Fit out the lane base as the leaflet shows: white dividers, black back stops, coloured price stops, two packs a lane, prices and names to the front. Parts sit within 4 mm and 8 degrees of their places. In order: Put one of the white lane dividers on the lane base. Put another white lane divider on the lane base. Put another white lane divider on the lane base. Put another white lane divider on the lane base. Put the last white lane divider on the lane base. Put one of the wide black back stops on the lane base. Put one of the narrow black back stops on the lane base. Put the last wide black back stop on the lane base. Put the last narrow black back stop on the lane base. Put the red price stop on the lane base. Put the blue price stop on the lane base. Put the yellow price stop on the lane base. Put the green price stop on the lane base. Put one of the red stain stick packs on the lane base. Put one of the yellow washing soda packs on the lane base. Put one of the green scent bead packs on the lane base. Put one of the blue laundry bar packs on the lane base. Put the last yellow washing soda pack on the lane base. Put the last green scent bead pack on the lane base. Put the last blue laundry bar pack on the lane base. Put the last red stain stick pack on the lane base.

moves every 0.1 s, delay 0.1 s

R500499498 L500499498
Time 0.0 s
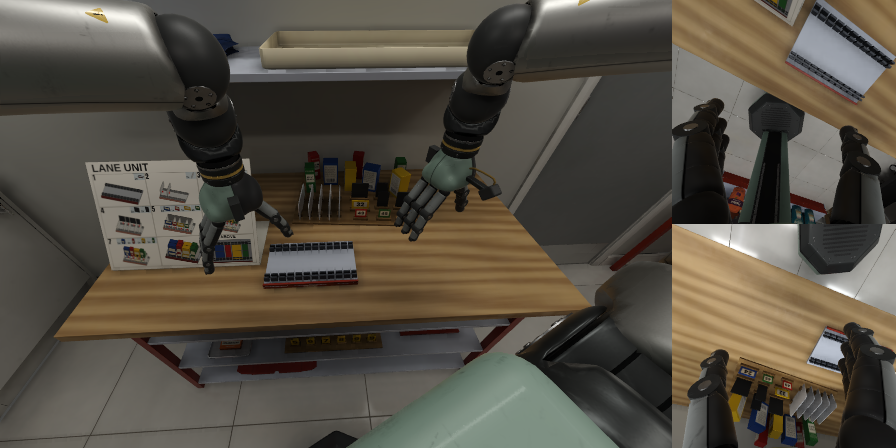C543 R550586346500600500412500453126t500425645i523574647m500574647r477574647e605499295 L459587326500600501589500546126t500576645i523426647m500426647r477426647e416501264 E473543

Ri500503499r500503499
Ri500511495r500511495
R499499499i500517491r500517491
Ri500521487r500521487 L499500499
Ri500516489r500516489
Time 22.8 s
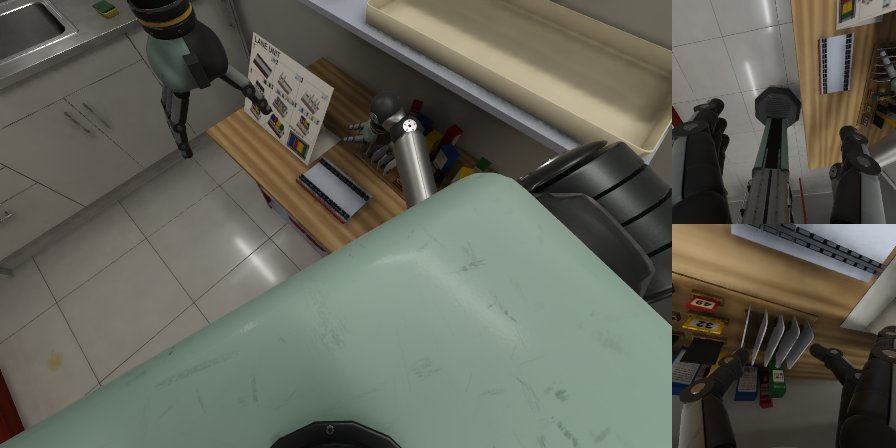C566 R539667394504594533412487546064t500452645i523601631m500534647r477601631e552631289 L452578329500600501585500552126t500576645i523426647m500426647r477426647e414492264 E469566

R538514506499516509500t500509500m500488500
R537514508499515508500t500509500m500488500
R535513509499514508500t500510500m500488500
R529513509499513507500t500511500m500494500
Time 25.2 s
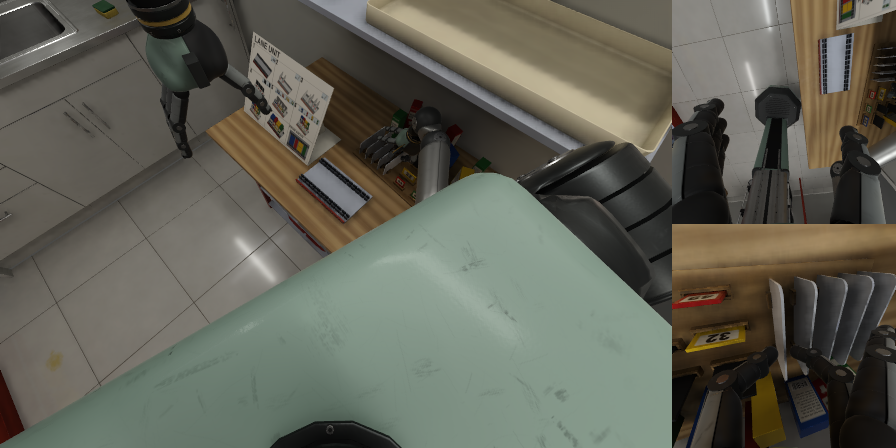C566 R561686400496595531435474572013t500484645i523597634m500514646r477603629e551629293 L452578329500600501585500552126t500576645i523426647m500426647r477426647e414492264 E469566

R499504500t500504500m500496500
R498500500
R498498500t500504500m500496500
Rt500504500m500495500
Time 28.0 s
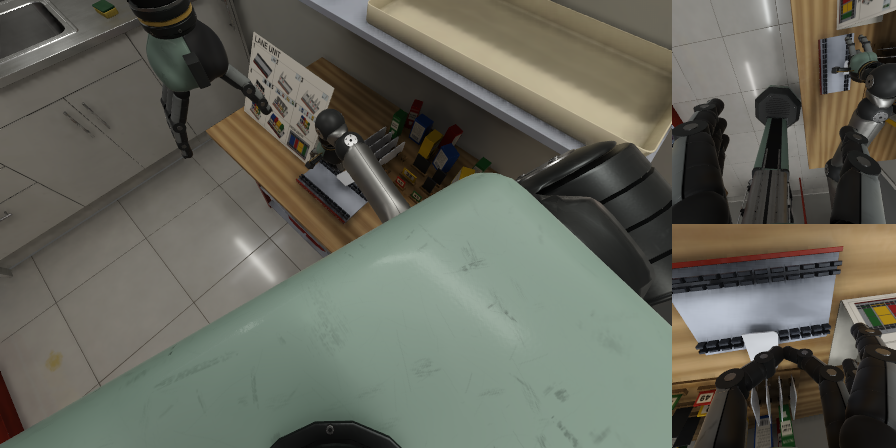C566 R499677382502598521431486571000t500492644i523579644m500504645r477578645e544630292 L452578329500600501585500552126t500576645i523426647m500426647r477426647e415492264 E469566

Rt500505498i500494503m500492497r500496501
R502499499499500501500t500501499i500499500m500499499r500500499
R506500500497500502500t500500499i500505498m500499499r500506497
R514504501493501504500t500495500i500510495m500504500r500510495
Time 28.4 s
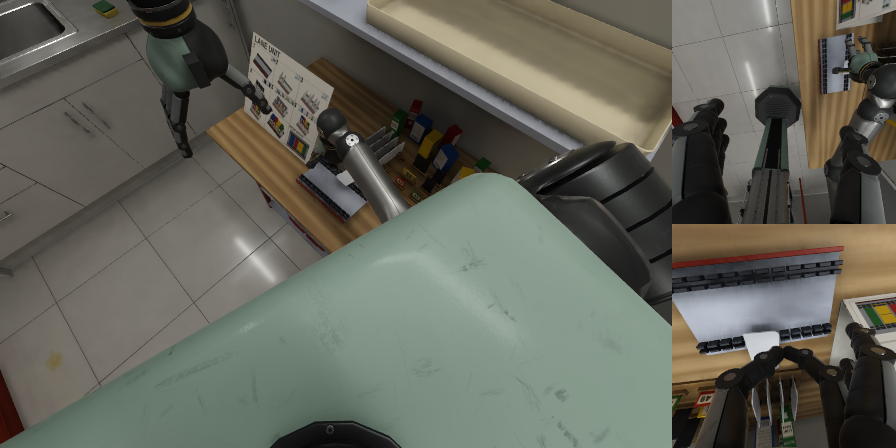C566 R500677382501598519431486571000t500491644i523577645m500506646r477577645e542630291 L452578329500600501585500552126t500576645i523426647m500426647r477426647e414492264 E469566

R522509502489502506500t500480502i500514492m500520502r500516492
R528513503486502507500t500471502i500514492m500535502r500518489
R529515505485502508500t500467500i500513491m500534500r500515489
R528515509484502508500i500512491r500511491
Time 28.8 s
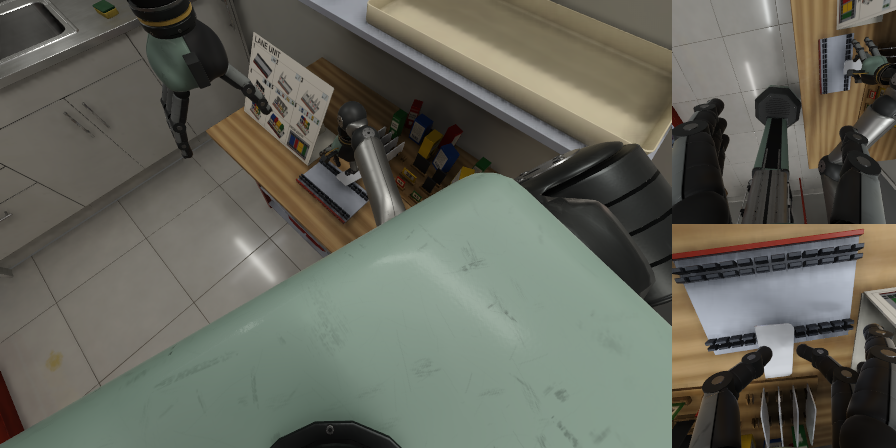C566 R511683383490599500434493575049t500468646i523594636m500534648r477596634e533628294 L452578329500600501585500552126t500576645i523426647m500426647r477426647e414492264 E469566

R525515513485502507500t500486499i500509493
R519512513489501505500t500495499m500503499
R511509509493501503500t500498500m500501500
R505505504497501502500
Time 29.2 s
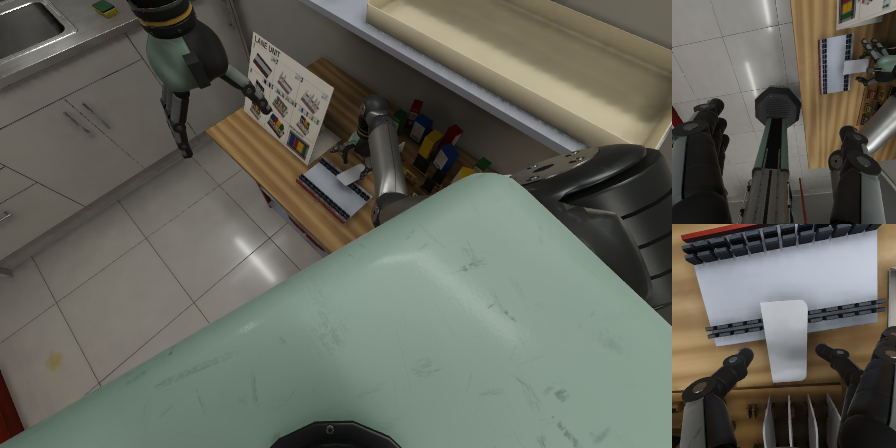C566 R519689388481597483436501577071t500455645i523602630m500544646r477602629e532621307 L452578329500600501585500552126t500576645i523426647m500426647r477426647e414492263 E469566

hold
hold
hold
R500503499501500499500
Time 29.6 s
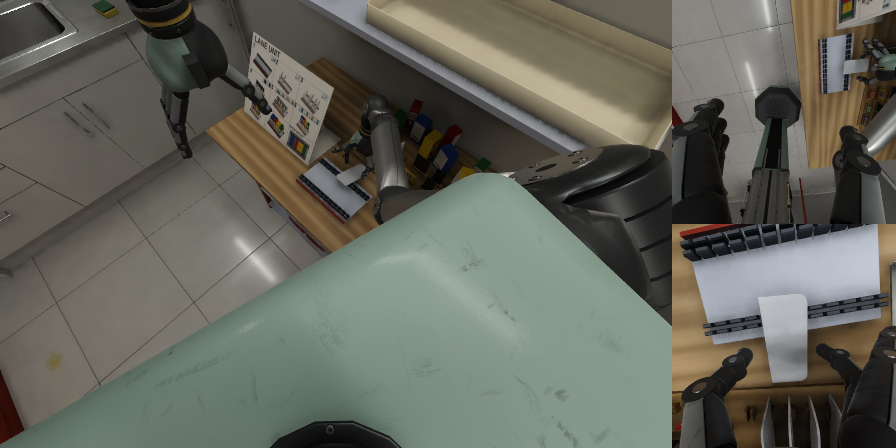C566 R519689388480596482437501577073t500454645i523602630m500544647r477602629e533621309 L452578329500600501585500552126t500576645i523426647m500426647r477426647e414492264 E469566

R500508499502500498500
R499513498
R499514498
R500513499
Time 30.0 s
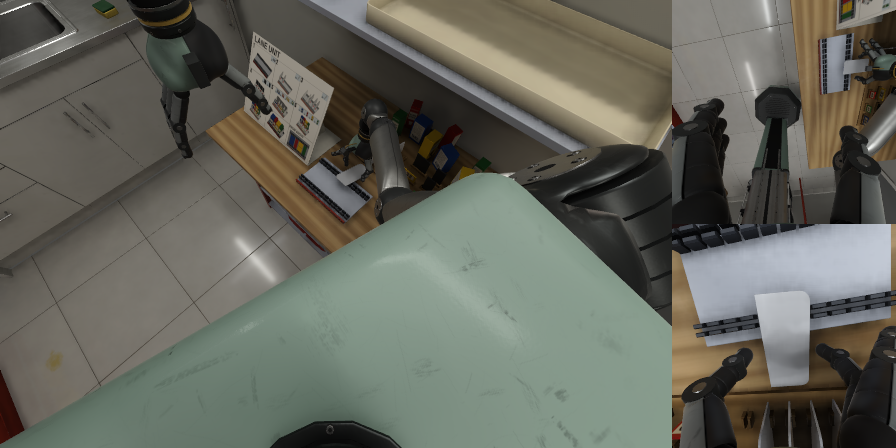C566 R519695388482597483437501577073t500454645i523602630m500544647r477602629e534621309 L452578329500600501585500552126t500576645i523426647m500426647r477426647e414492264 E469566

R500510499
R500505499
hold
hold
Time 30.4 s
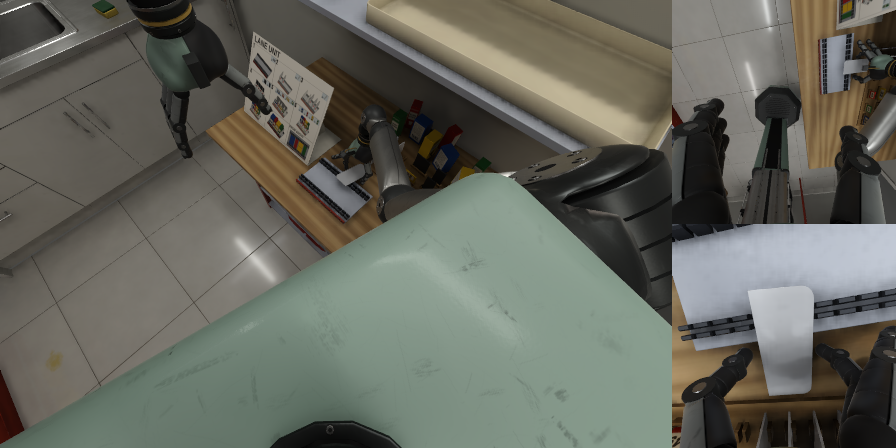C566 R519698389482597484437501577073t500454645i523602630m500544647r477602629e535621309 L452578329500600501585500552126t500576645i523426647m500426647r477426647e414492264 E469566

R499499498
Rt500502500m500498500
Rt500505500m500495500
hold
Rt500505500m500495500
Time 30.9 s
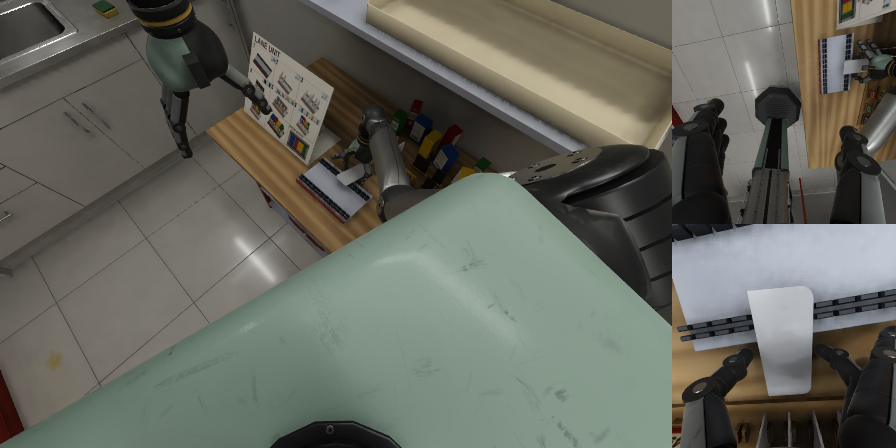C566 R519698388482597484437501577068t500457645i523602630m500542647r477602629e535621309 L452578329500600501585500552126t500576645i523426647m500426647r477426647e414492264 E469566

Rt500505500m500495500
Rt500505500m500495500
Rt500505500m500495500
Rt500500499m500499500
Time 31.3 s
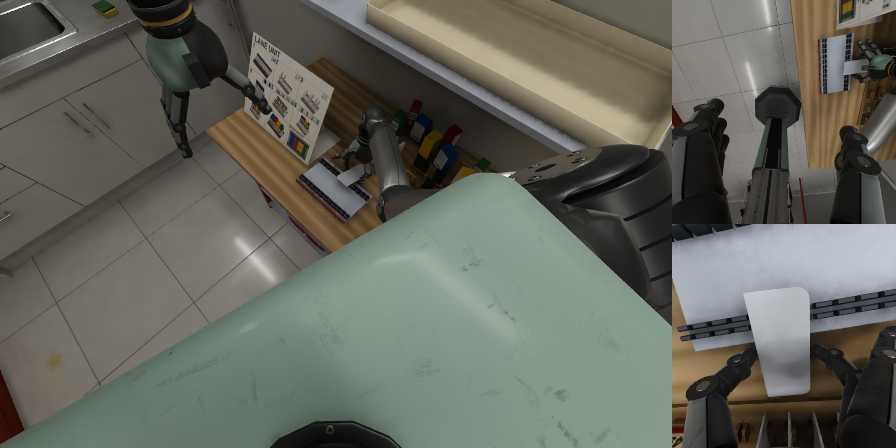C566 R519698388482597484437501577058t500461645i523602630m500537647r477602629e535621309 L452578329500600501585500552126t500576645i523426647m500426647r477426647e414492264 E469566

Rt500504499i500500499m500494499r500499501
Rt500508499i500497502m500487498r500495504
Rt500512499i500494505m500482497r500494505
Ri500494505r500494505
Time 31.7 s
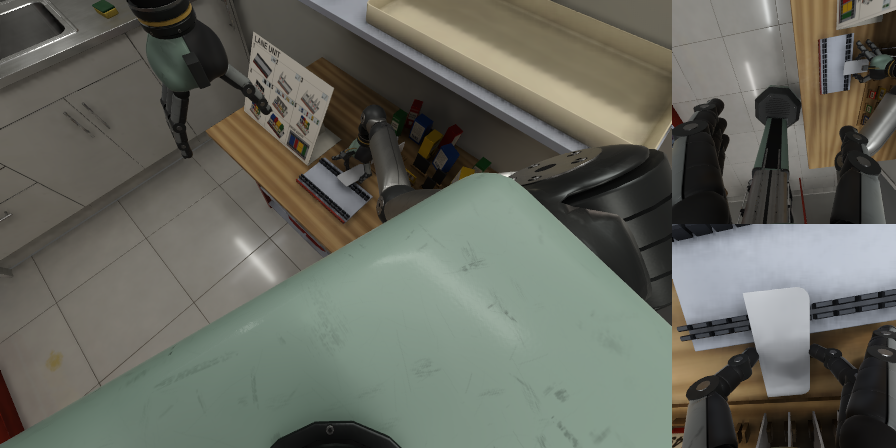C566 R519698388482597484437501577055t500462645i523596635m500535646r477599632e535621309 L452578329500600501585500552126t500576645i523426647m500426647r477426647e414492264 E469566

Rt500512498i500495503m500482496r500494505
Ri500496502r500494505
Rt500512498i500497502r500493505
R500498498i500493504r500493504
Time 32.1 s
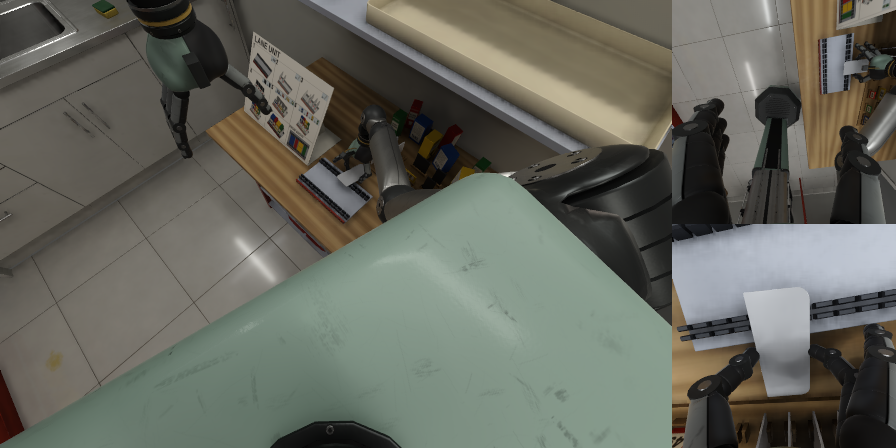C566 R519698388482597484437501577055t500463645i523590639m500535646r477592638e535621309 L452578329500600501585500552126t500576645i523426647m500426647r477426647e414492264 E469566

R500495498r500493504
R500493499r500493504
R500491499i500496502r500493504
R499489499i500496502r500494503
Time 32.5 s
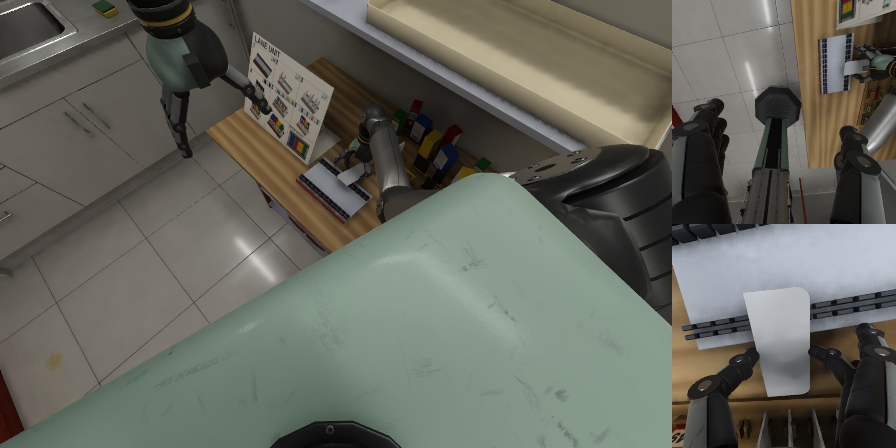C566 R519696388482597484437501577055t500463645i523583643m500535646r477583643e534621309 L452578329500600501585500552126t500576645i523426647m500426647r477426647e414492264 E469566

R499488498500499500500
R498488496501498500500i500497501r500497501
R492490490502492500500
R485493483503485501500i500497501r500498501
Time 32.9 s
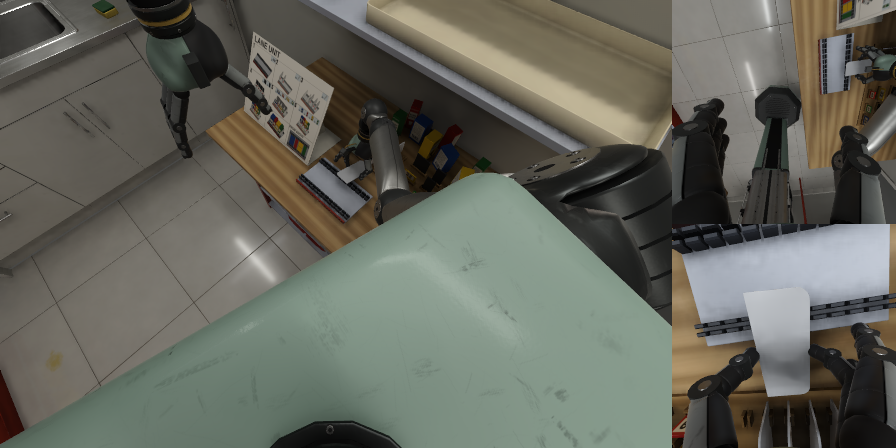C566 R518691387482597484433500574055t500463645i523579644m500535646r477579645e533622306 L452578329500600501585500552126t500576645i523426647m500426647r477426647e414492264 E469566

R478494476505477501500
R472495470507471501500
R469496466507468501500
R468497464507466501500
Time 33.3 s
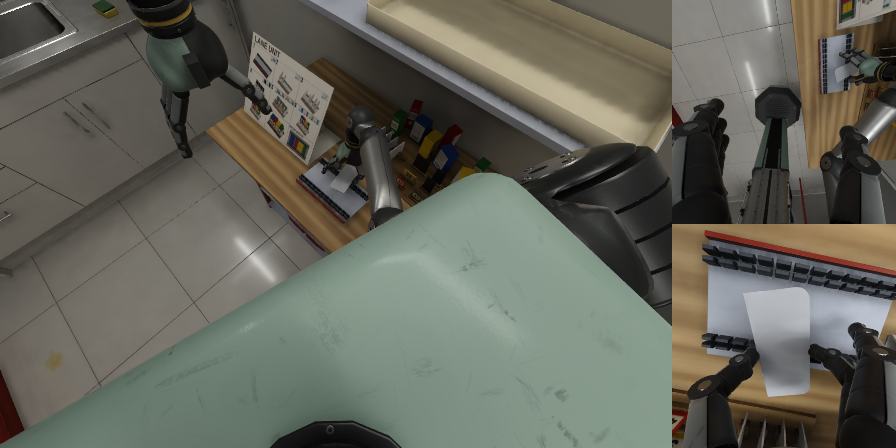C566 R507690375487598487409494541055t500463645i523578645m500535646r477578645e529627294 L452578329500600501585500552126t500576645i523426647m500426647r477426647e414492264 E469566

R468498465507466500500
R468499465506467500500
R468499465506467499500
R468500465505467499500
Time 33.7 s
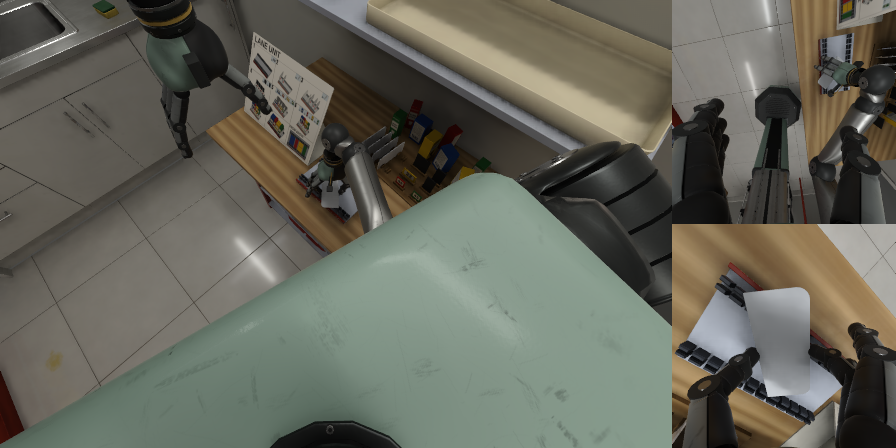C566 R493690361494600492401493490055t500463645i523578645m500535646r477578645e529630283 L452578329500600501585500552126t500576645i523426647m500426647r477426647e414492264 E469566

R469502465505467499500
R470504466504467500500
R473506470504470500500
R477508475503475500500
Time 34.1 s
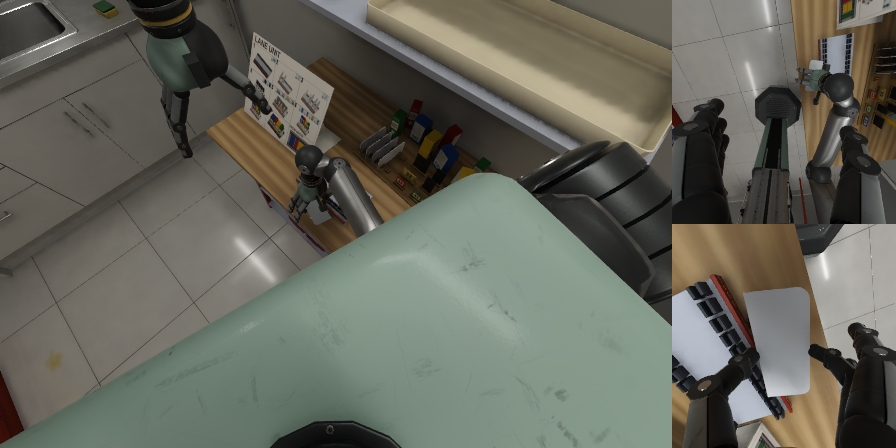C566 R480692347498600497417497444055t500463645i523578645m500535646r477578645e531631279 L452578329500600501585500552126t500576645i523426647m500426647r477426647e415492264 E469566

R485508483502483500500
R491508489501490500500
R496505495500495500500
hold
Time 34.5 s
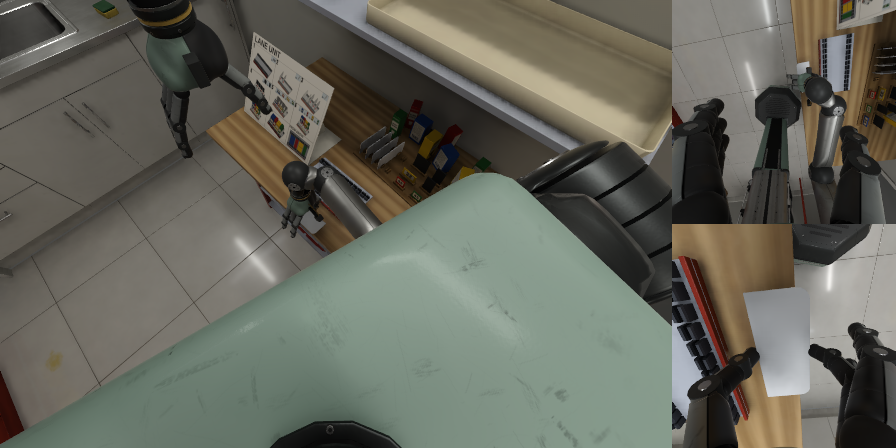C566 R475695342500600499429499430055t500463645i523578645m500535646r477578645e533631280 L452578329500600501585500552126t500576645i523426647m500426647r477426647e415492264 E469566

hold
hold
R500499498500501501500
R499501497
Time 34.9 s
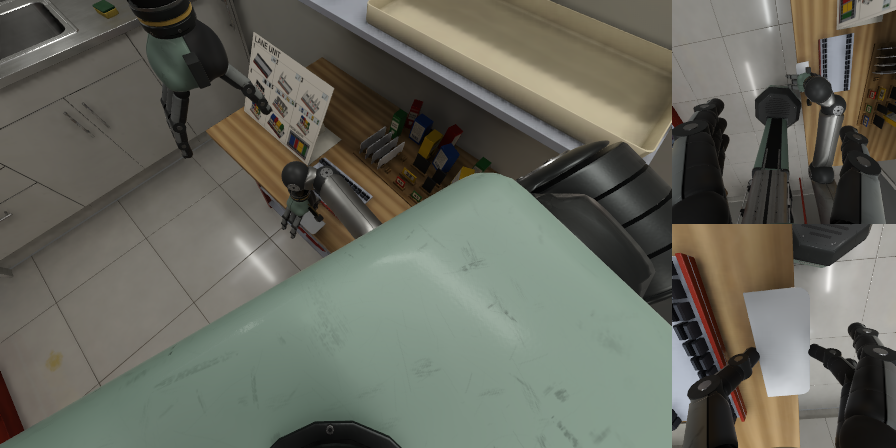C566 R475695342499600499429498430055t500463645i523578645m500535646r477578645e533631280 L452578329500600501585500552126t500576645i523426647m500426647r477426647e415492264 E469566

R499502497
R499503497
R498503497500501501500
R498504497
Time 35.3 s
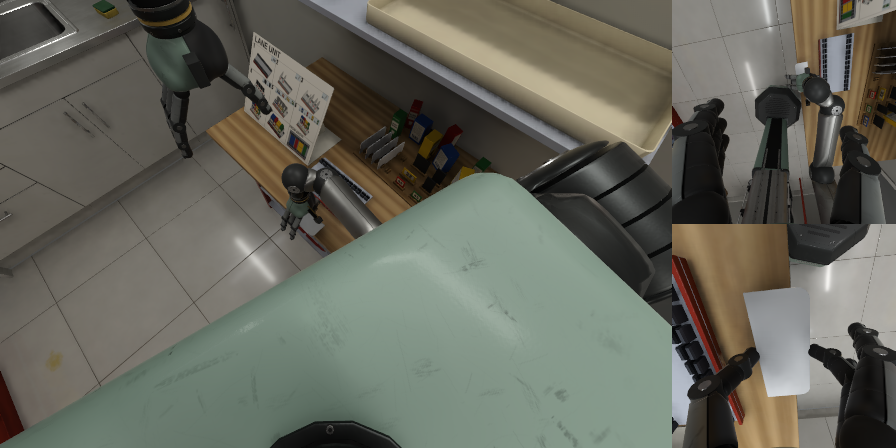C566 R474697341498600499428498431055t500463645i523578645m500535646r477578645e534632280 L452578329500600501585500552126t500576645i523426647m500426647r477426647e415492264 E469566

R499504497501501500500
R500504498
R500504498
R500504498
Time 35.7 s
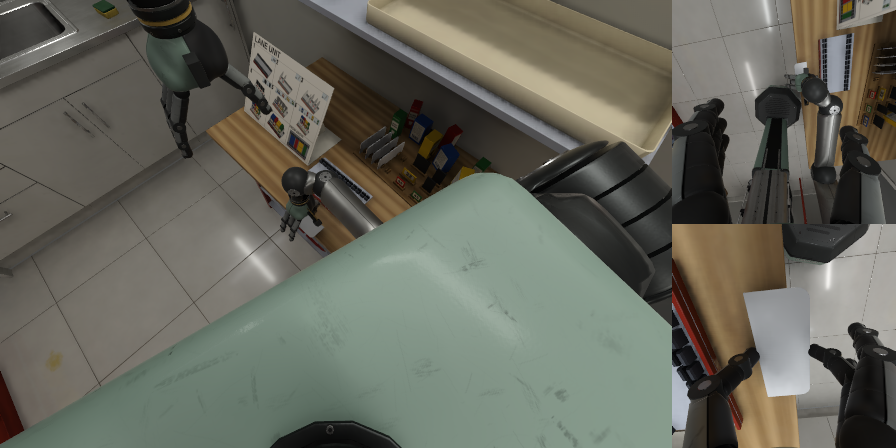C566 R474699340498600500427498431055t500463645i523578645m500535646r477578645e536632281 L452578329500600501585500552126t500576645i523426647m500426647r477426647e415492264 E469566

R500504499
R500504499
R500504499
R500504499
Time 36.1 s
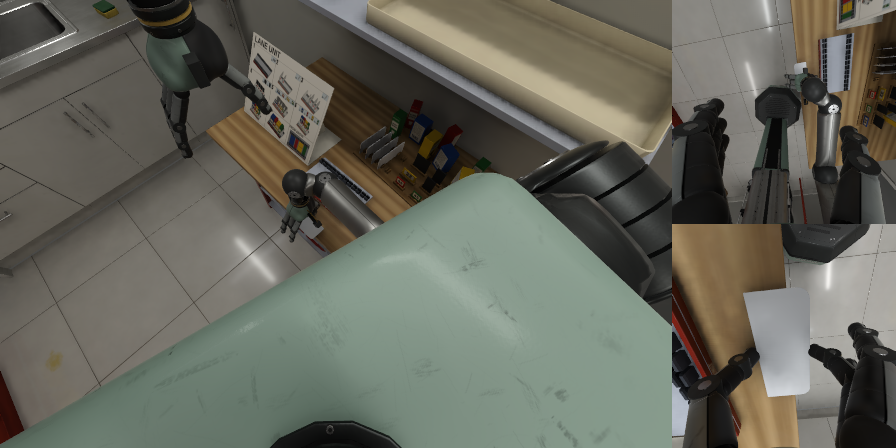C566 R474701340498600500427499431055t500463645i523578645m500535646r477578645e537632282 L452578329500600501585500552126t500576645i523426647m500426647r477426647e415492264 E469566

R500499499
hold
hold
hold
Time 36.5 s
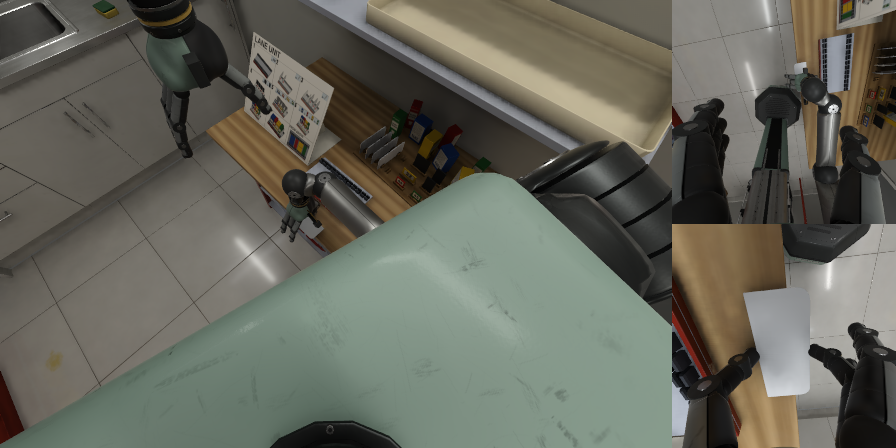C566 R474701340498600500427499431055t500463645i523578645m500535646r477578645e537632282 L452578329500600501585500552126t500576645i523426647m500426647r477426647e415492264 E469566

hold
hold
Rt500507499m500490498
R500498499t500501500m500499500
Rt500499500m500501500
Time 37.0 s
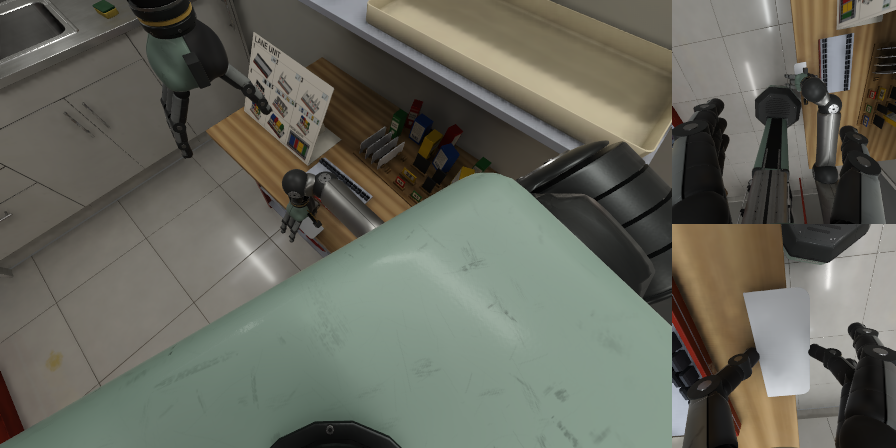C566 R474701340498600500427498431055t500463645i523578645m500536646r477578645e537632282 L452578329500600501585500552126t500576645i523426647m500426647r477426647e414492264 E469566

hold
R501499499t500499500
Rt500499500m500501500
R500498499t500495500m500504500
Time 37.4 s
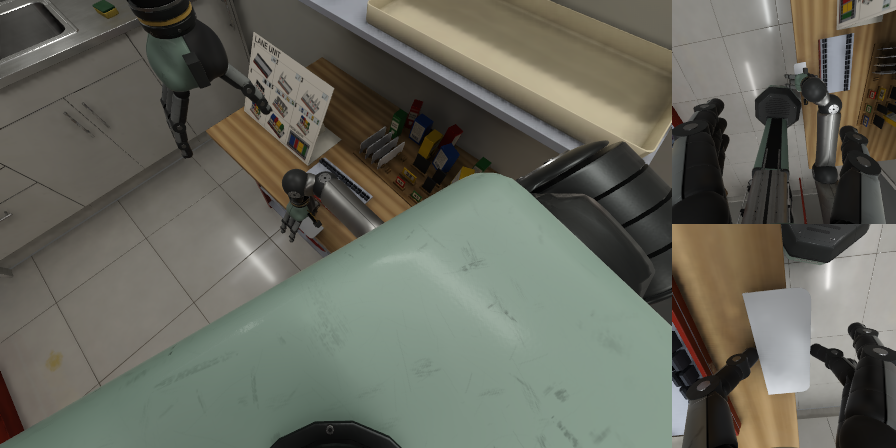C566 R474701340498600500427498431059t500461645i523578645m500537647r477578645e537632282 L452578329500600501585500552126t500576645i523426647m500426647r477426647e415492264 E469566

R500497499t500485500i500525484m500499500r500525484
R500492499t500490501i500523486r500523485
R501486499t500498500i500513492m500491499r500513492
R500482499502499499500t500495500i500508494m500506500r500508493
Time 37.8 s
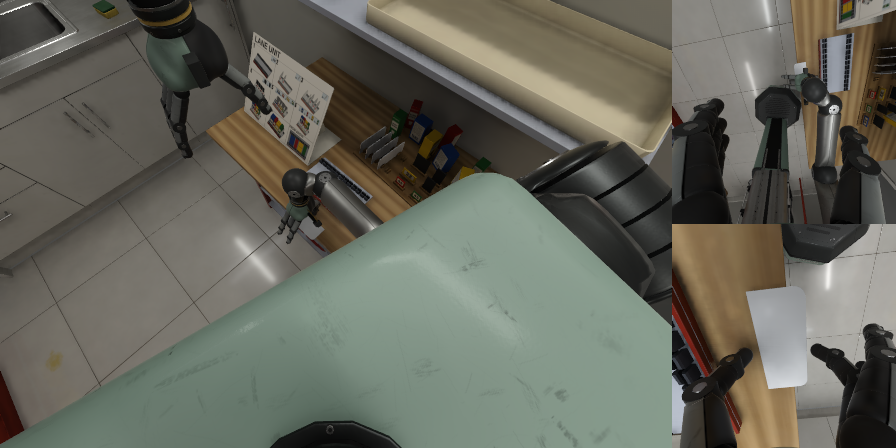C566 R474698340498600500427498431068t500451646i523597634m500537647r477597634e535632280 L452578329500600501585500552126t500576645i523426647m500426647r477426647e415492264 E469566

R499482497504497498500t500499499m500506500r500505496
R498486494510493495500t500502499m500504500
R496492491515489491500t500508499m500496500
R496499489518486490500t500510500m500491500
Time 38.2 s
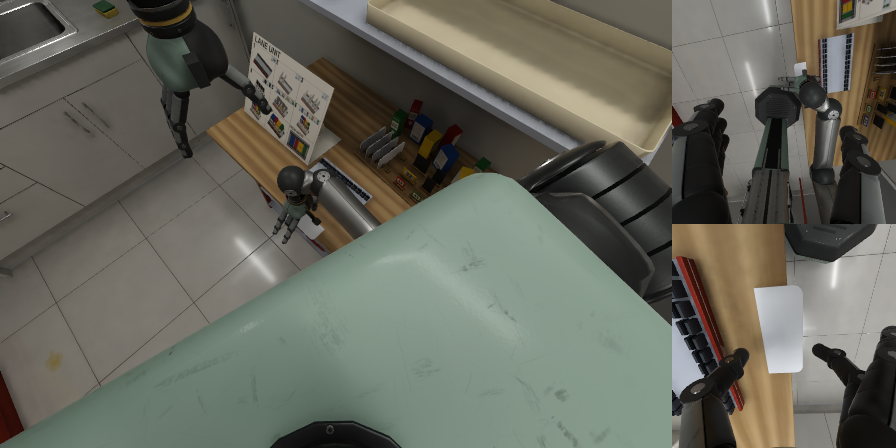C566 R473692339503599510433510426071t500451645i523602630m500540646r477603629e541632283 L452578329500600501585500552126t500576645i523426647m500426647r477426647e415492264 E469566

R496503489520486491500t500512500m500489500
R497506488520486491500t500512500m500488500
R496507487519486491500t500512500m500488500
R496508486519486491500t500512500m500489500
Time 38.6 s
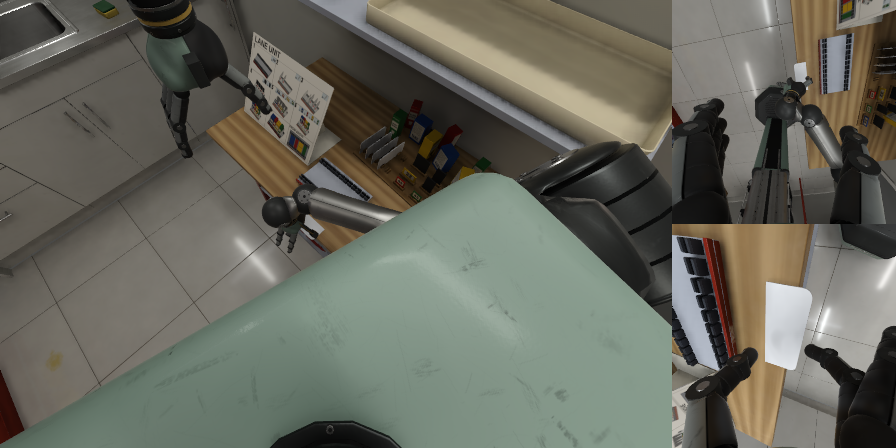C566 R471693335512591540453541422047t500464645i523602629m500528647r477603629e547625304 L452578329500600501585500552126t500576645i523426647m500426647r477426647e414492264 E469566

R497509487520485491500t500512500m500495500
R498509487521485491500t500503500
R498509488521485491500t500504499i500498501m500492498r500499501
R500509491521485490500t500502500i500500499m500498500r500499500
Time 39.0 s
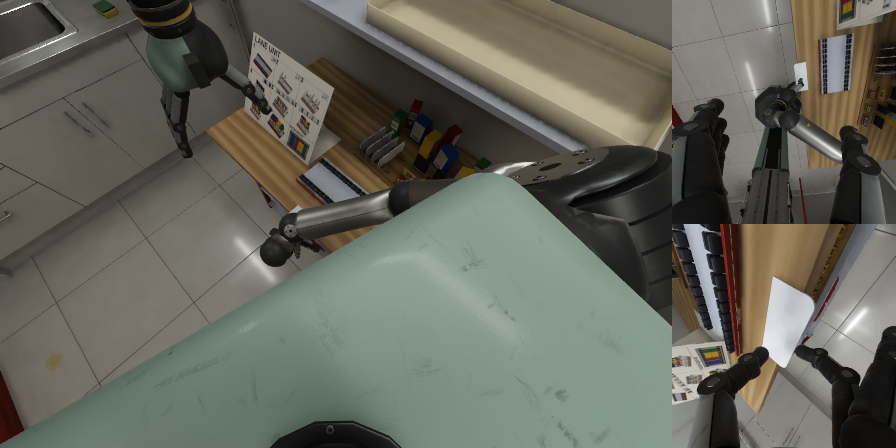C566 R470697331511572569476569432030t500473645i523602629m500521647r477603629e535617316 L452578329500600501585500552126t500576645i523426647m500426647r477426647e415492264 E469566

R501508494519487491500t500505500i500501499
R501507496513491494500
R501505497507495497500t500501500m500498500
Rt500505498i500497503m500492497r500502498
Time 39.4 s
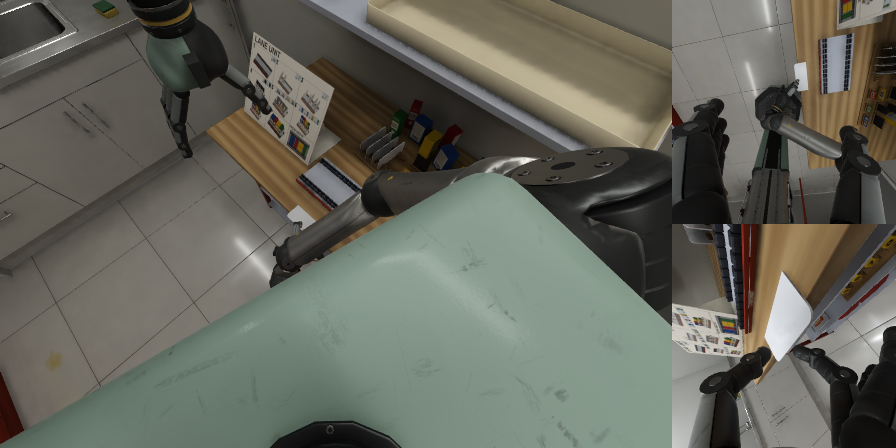C566 R470700330505552585495585448023t500477645i523603629m500518646r477598633e525615314 L452578329500600501585500552126t500576645i523426647m500426647r477426647e415492264 E469566

Rt500502500i500500501m500501500r500504496
R501500499500500499500r500504496
Rr500504496
R500499498500500500500
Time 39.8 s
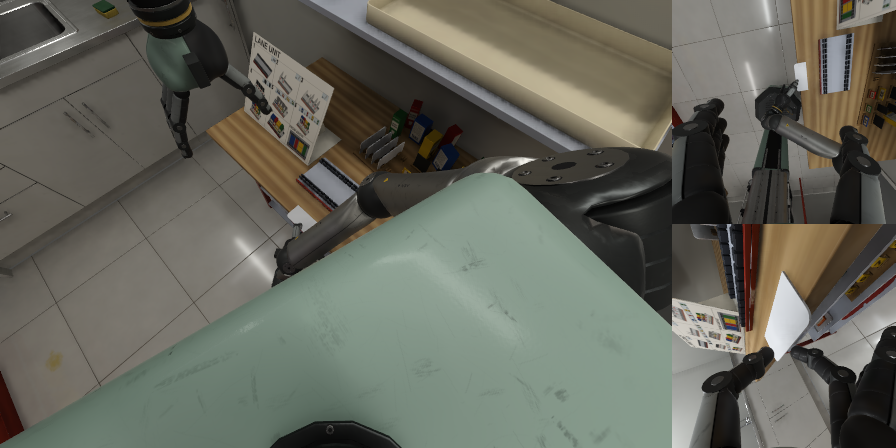C566 R470700330505551586496586449021t500479645i523602630m500517646r477597634e524615314 L452578329500600501585500552126t500576645i523426647m500426647r477426647e415492264 E469566

R500500500i500501499
R501503503500499499500
R501505507501499499500
R501506509r500504497
